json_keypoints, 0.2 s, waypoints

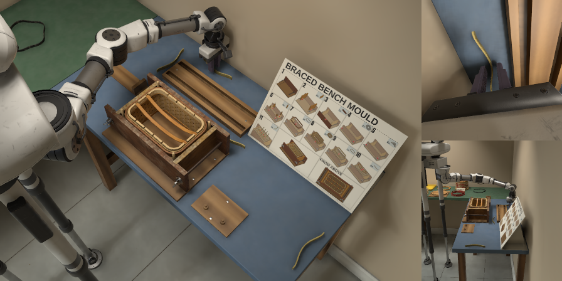R 863 220 33, 0 0 -100, -98 -21 0, 22. Base. Camera 219 -701 1264, 30 45 -84, 82 -57 -1
{"arm": {"points": [863.6, 220.0, 153.1, 884.0, 224.1, 33.0, 842.7, 215.3, 33.1]}, "base": [0.0, 0.0, 0.000]}

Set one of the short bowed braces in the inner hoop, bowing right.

{"arm": {"points": [864.3, 219.0, 138.0, 884.9, 223.2, 18.0, 843.6, 214.4, 18.0]}}
